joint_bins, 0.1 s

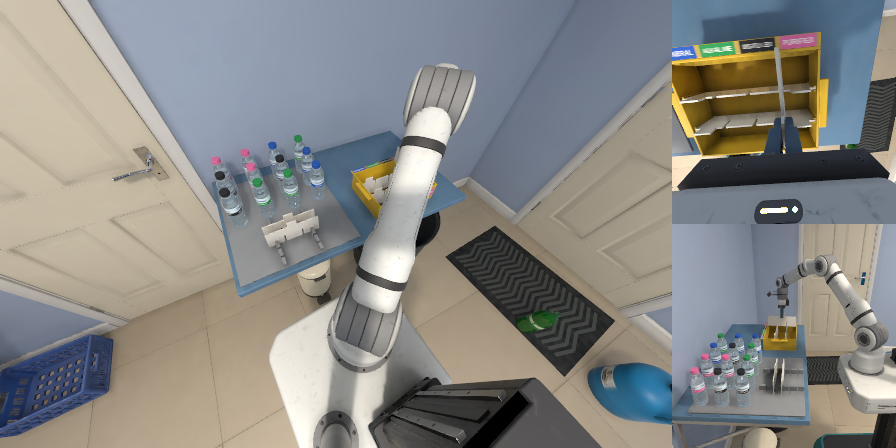R joints 52 42 76 2 61 -49, 459 -505 152, 3 0 -100, -7 -100 0, 4. Torso joints 529. Base. Camera -12 113 692, 52 -30 -80, -50 -86 0

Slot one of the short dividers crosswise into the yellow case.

128 130 126 128 130 128 1 128 128 128 128
